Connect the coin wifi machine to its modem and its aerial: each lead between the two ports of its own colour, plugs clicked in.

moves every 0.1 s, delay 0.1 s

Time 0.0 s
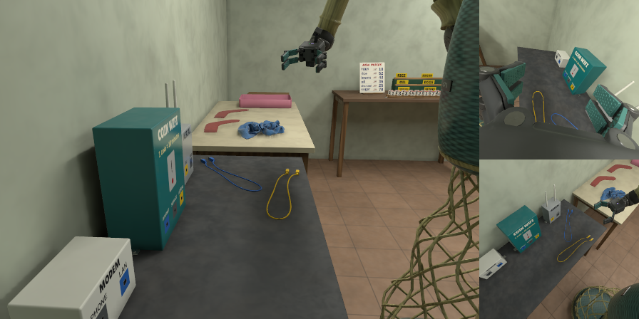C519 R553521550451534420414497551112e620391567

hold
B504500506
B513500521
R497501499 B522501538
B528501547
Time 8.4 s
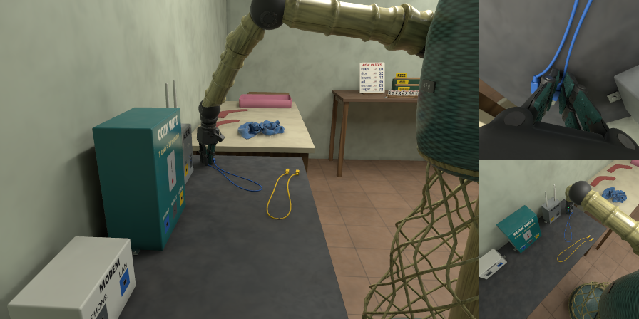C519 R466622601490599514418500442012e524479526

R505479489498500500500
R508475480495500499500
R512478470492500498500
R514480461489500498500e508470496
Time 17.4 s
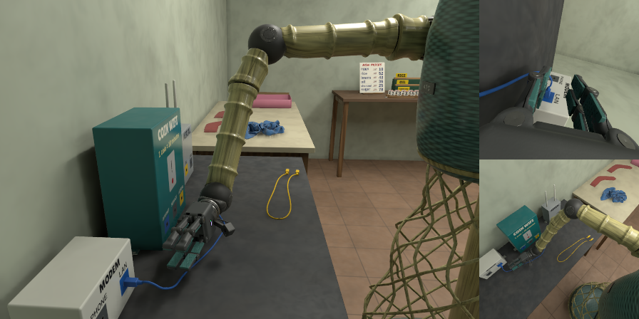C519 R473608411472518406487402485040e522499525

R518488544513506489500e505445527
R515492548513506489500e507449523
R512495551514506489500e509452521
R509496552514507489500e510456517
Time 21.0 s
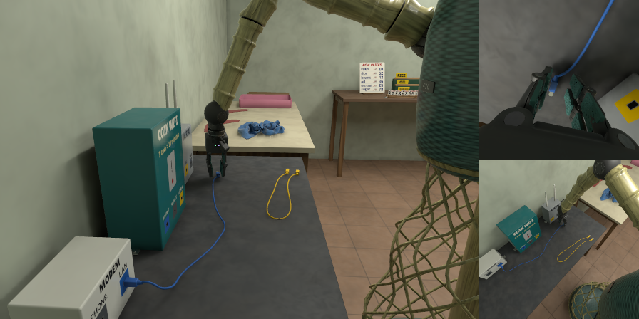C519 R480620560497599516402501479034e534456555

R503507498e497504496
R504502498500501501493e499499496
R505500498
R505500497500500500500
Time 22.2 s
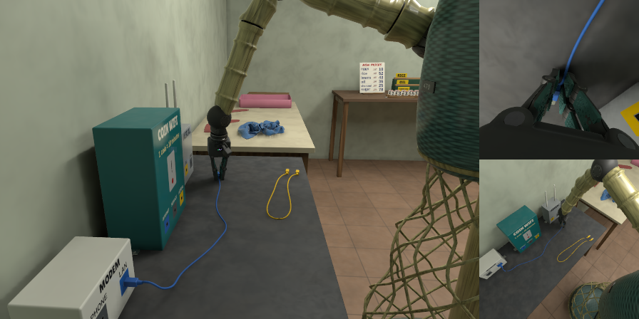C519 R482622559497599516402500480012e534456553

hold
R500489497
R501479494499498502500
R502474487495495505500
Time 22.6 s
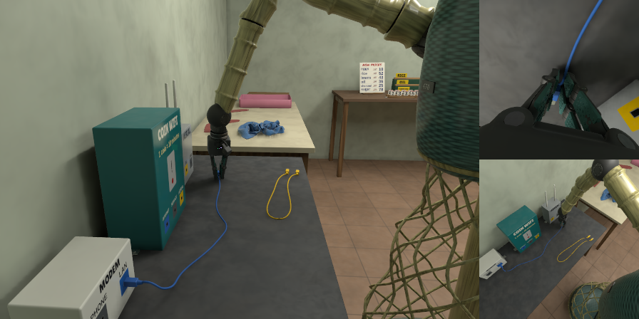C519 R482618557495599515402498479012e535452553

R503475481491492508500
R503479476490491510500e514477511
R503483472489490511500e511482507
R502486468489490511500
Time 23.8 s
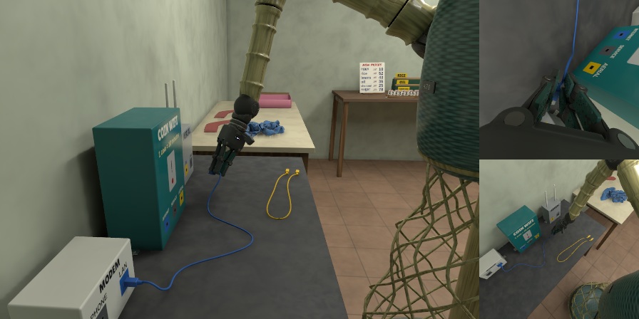C519 R485603514458580457432441456012e542443561

R500500458487490510500
R500501458487490510500
R500502459488490510500
R499503460488490510500e491534511
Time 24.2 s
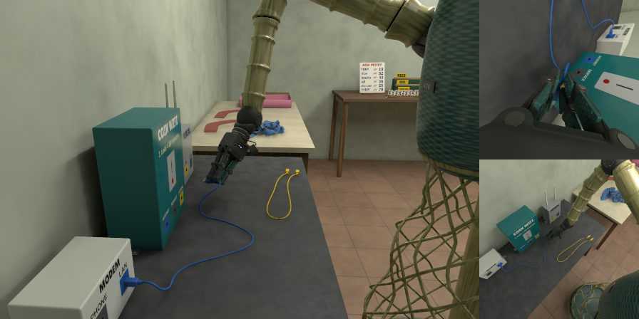C519 R485603495456564437449424459012e538454564

R499504461487490510500e491537512
R498504463487490510500
R497505464487490510500
R497507464487490510500
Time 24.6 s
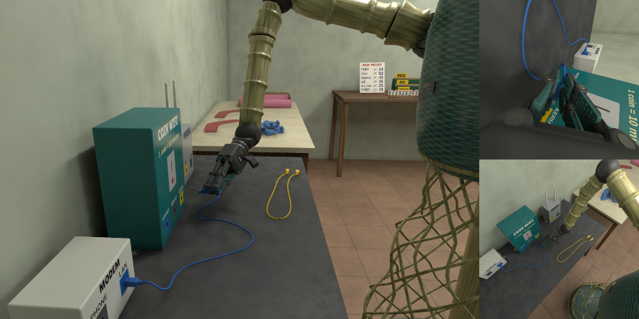C519 R484604478459544420467411469012e533470567

R496508466488491510500
R494509468488491510500
R493510469487491511500e489545485
R491512471487491511500e490546482
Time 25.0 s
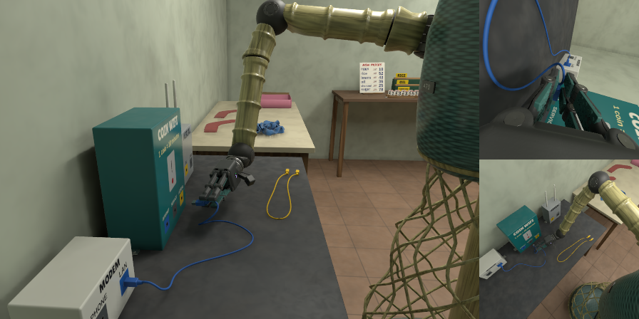C519 R482607464466521408485403483012e529488562

R488513473488491510500e492545481
R486513477489492508500
R485513482492495506500
R484512489495498504500
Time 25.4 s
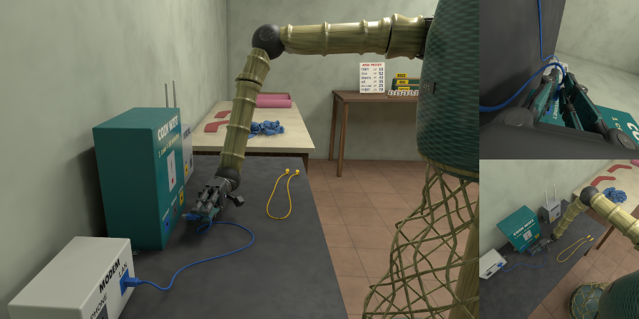C519 R476613453477502403498400498012e526506553

R484509494
R491505498500500500500
hold
hold
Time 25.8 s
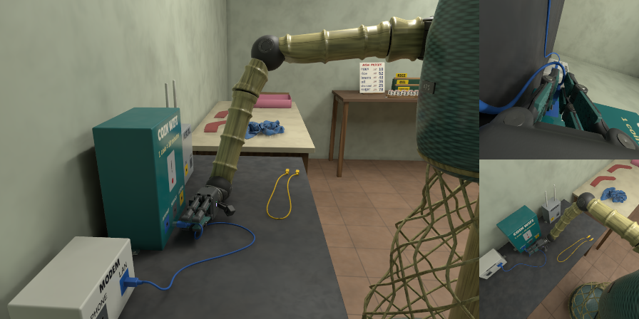C519 R472616452477500403500400500012e526511550

R500500500
hold
hold
R500500500
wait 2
R497501500501500500500
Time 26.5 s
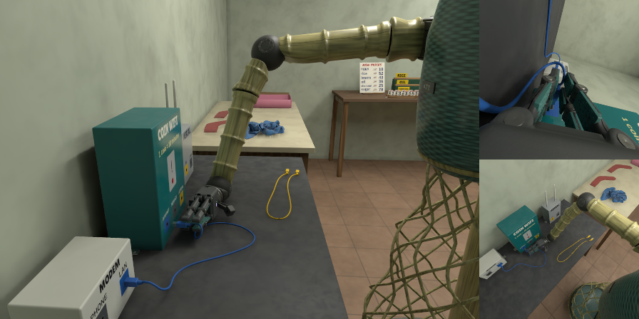C519 R471616452477500403500400500012e526511550

R495501500
R494500500501499501500
R494500501
R494500501501500500500e499498495
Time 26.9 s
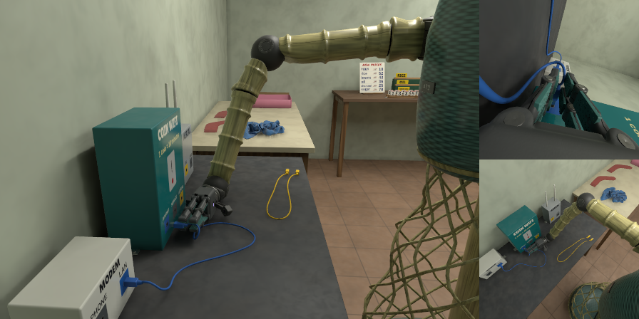C519 R469616452478501402500400498012e525511549

R494500500
R493499499
R494500500
hold
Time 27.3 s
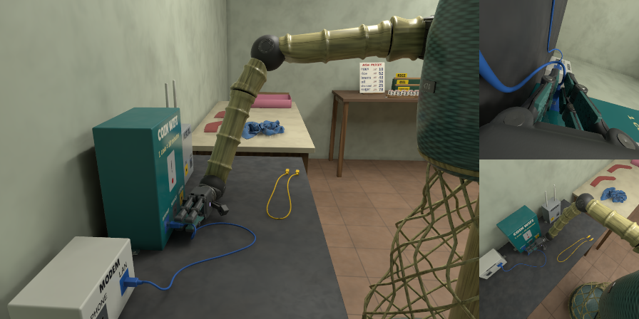C519 R466616452478502402500400498012e525511547

hold
hold
R496500501
R494500501
R492500501
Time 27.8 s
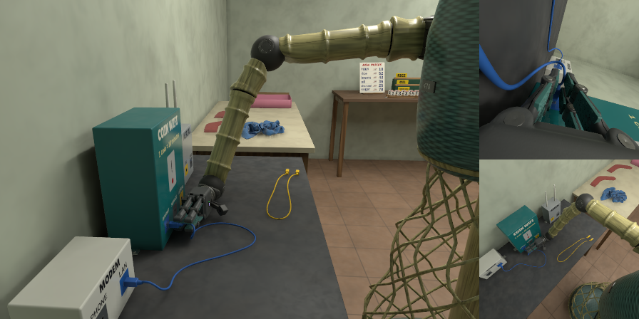C519 R466616452479502402500400498012e525512547

R491500501
R490500501
R489500501
R491500501
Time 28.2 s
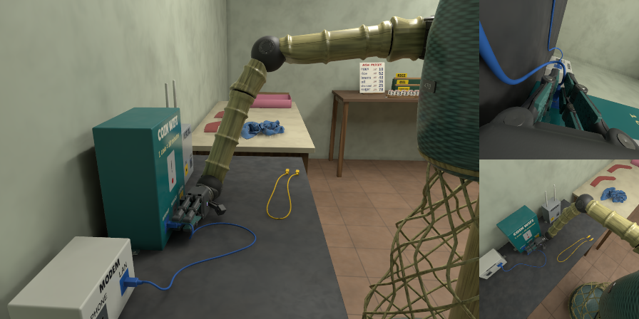C519 R465616452479502402500400498012e525512546

hold
hold
R495500500
R498500500
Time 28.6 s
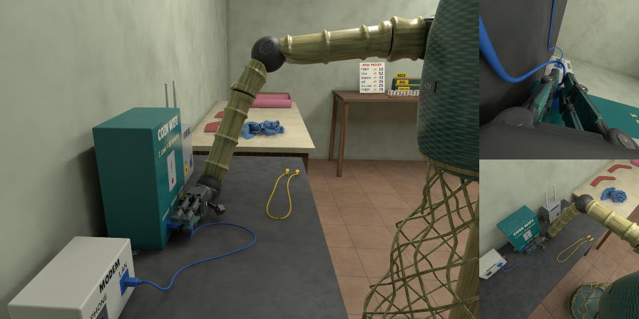C519 R465616452479502402500400498012e525512547

R500500500
R501500500
hold
hold
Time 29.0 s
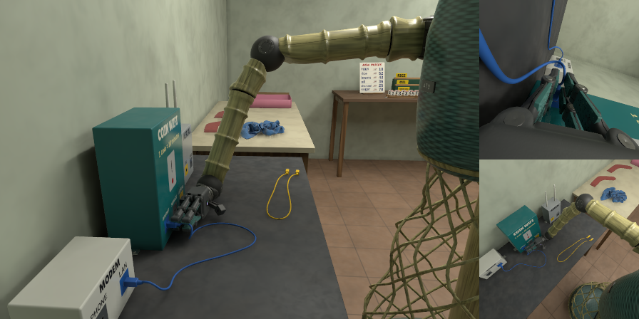C519 R465616452478502402500400498012e525512547

R501500500500500500511
hold
R501500500
hold
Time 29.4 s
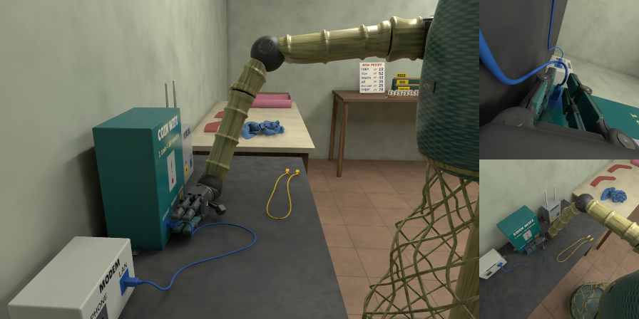C519 R465616452478502402500400498023e525512547

hold
hold
R507499508
R514497516500500500517
R520493518502501498500e502481516
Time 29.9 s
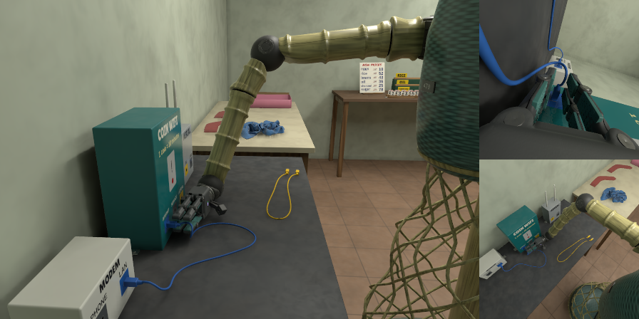C519 R467616455478502403500400498023e526510551

R524489516504502495500e502470515
R526487514506503491500
R525486513509504487500
R523488516510504486500
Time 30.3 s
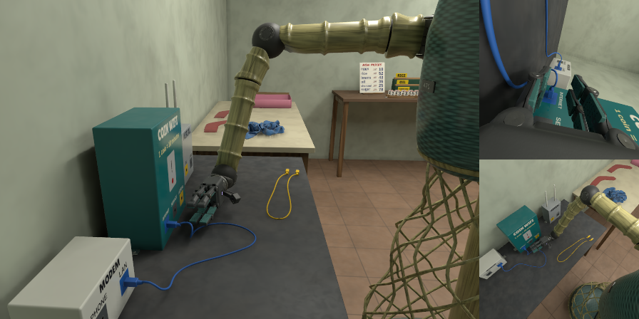C519 R478611462474512404489401491040e527494559

R521490519510504486500
R520492522510505486500
R520493524510506486500e509461507
R520495525510506486500e509462503
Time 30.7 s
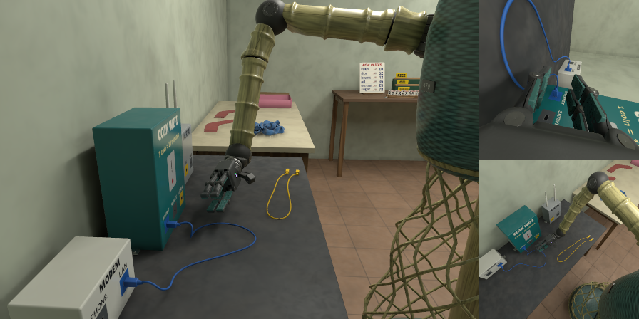C519 R487607471471532410468408478040e531477564

R520496526510506486500e510463504
R520496527510507487500e510466503
R520497529510508487500e511467502
R520497530510508487500e511469500
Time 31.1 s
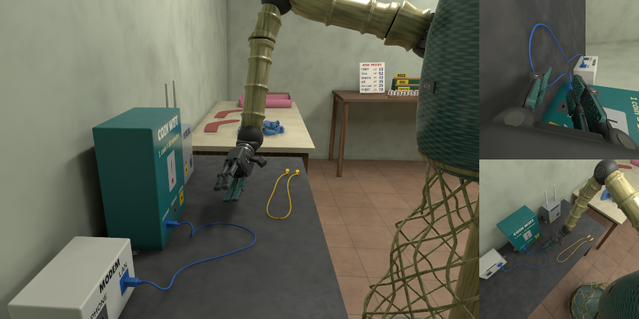C519 R496605483470551419447421470040e536461566

R520498530510508487500
R520498530510508487500
R521499531510509487500
R521498532510510488500
